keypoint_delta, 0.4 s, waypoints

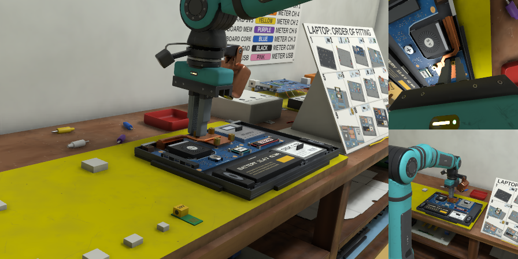R 29 230 847, 0 100 0, -72 0 70, 11. Camera 1086, 3 27 96, 100 -10 0

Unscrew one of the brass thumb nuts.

R500500499497500523502500478
